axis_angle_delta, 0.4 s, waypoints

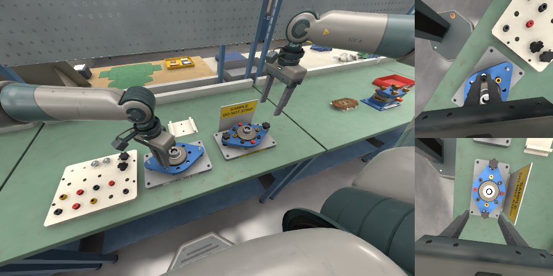R 500 -429 194, 0 0 -100, 100 0 0, 84. L 449 36 75, 0 0 -100, 71 70 0, 17. Base. Camera 130 -27 528, 63 -22 -74, -33 -95 0

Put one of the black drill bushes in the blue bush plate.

right position: 0.0 -0.1 0.0
left position: 0.0 0.0 -0.6; gripper: 0.0
base: 0.0 0.0 0.0
